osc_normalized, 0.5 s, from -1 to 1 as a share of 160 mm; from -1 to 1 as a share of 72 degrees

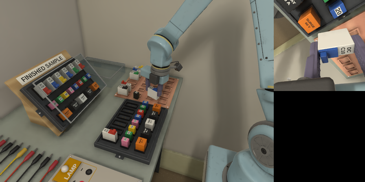R 397 -212 950, 0 0 -100, 94 -35 0, 45. Base. Camera 265 350 1351, 30 -77 -57, -93 -37 1

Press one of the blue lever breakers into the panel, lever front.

[0.280, 0.654, -0.008, -0.004, -0.001, 0.179, -0.02, 0.000, 0.000, 0.000]
